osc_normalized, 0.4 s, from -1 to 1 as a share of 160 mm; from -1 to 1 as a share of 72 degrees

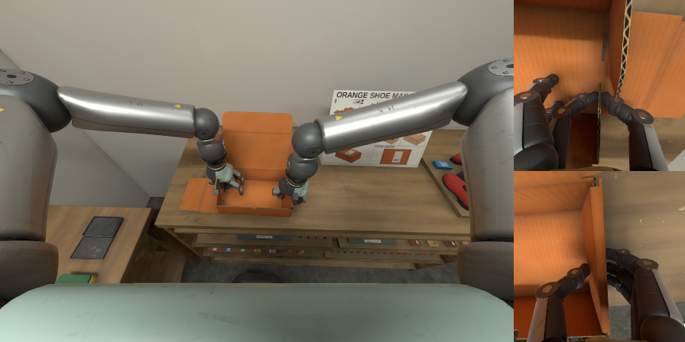R 433 -114 33, 15 -1 -99, -5 -100 0, 18, tips 0 -21 143, 23 14 145, 0 14 145, -23 14 145. L 485 126 19, 5 -1 -100, 5 100 -1, 0, tips 0 10 143, 23 -67 147, 0 -7 145, -23 -65 147. Base. Head 0 53. Camera 125 1 595, 61 0 -80, 0 -100 0

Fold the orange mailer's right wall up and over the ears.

[0.003, -0.004, 0.064, 0.000, 0.000, 0.000, 1.00, 0.000, 0.000, 0.000, 0.000, 0.000, 0.000, 0.000, 0.000, 0.000, 0.000, 0.000, 0.000, 0.003, 0.000, -0.002, 0.000, 0.000, 0.000, 1.00, 0.000, 0.000, 0.000, 0.000, 0.000, 0.000, 0.000, 0.000, 0.000, 0.000, 0.000, 0.000, 0.000, 0.000, 0.000, 0.000, 0.000]
